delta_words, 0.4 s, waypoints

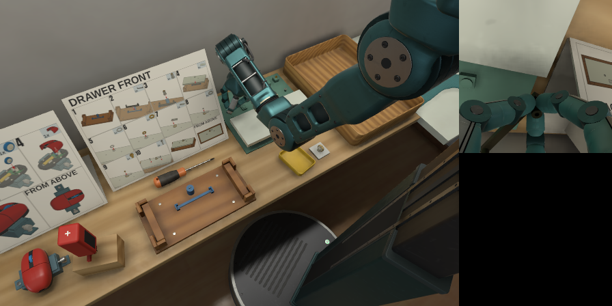R 23 753 649, -25 97 -2, -92 -25 -30, 4, tips 0 -9 151, 8 5 151, -10 6 152. Base. Camera 831, 2 85 53, 100 -3 0

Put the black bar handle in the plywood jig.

R right 29 up 44 near 81 tipaway 23 ccw 11 tipright 2 open 9t500518488i476487481m525485481 B500500500
